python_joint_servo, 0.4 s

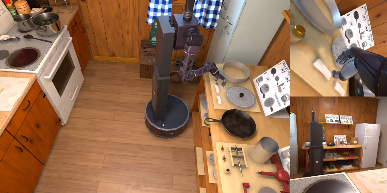R joints -13 9 -15 113 -32 -71 25, 375 -203 75, -1 -38 -93, 98 -19 6, 29, tips 13 21 103, 18 62 105, 3 64 105, -10 66 102, -23 68 91. Torso joints 803. Base. Camera -433 -1298 1352, 9 63 -77, 99 -13 0
arm.servo_j([-0.224, 0.159, -0.256, 1.975, -0.553, -1.242, 0.437])
arm.gripper.move(0.029)
arm.move_thumb(0.013, 0.021, 0.103)
arm.move_index(0.018, 0.062, 0.105)
arm.move_middle(0.003, 0.064, 0.105)
arm.move_ring(-0.010, 0.066, 0.102)
arm.move_little(-0.023, 0.068, 0.091)
torso.move(0.803)
base.move(0.000, 0.000, 0.000)

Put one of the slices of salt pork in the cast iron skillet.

arm.servo_j([-0.232, 0.154, -0.257, 1.918, -0.572, -1.188, 0.473])
arm.gripper.move(0.040)
arm.move_thumb(0.013, 0.013, 0.105)
arm.move_index(0.018, 0.065, 0.106)
arm.move_middle(0.003, 0.066, 0.106)
